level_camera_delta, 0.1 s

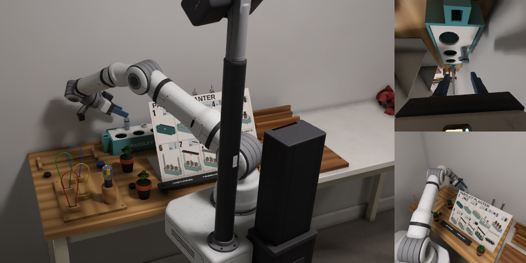R -283 820 1728, 68 58 45, -54 -2 84, 50. Base. Camera 984, 1 46 89, 100 -3 0

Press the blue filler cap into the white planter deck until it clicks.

R489508472488522523499 B500500500
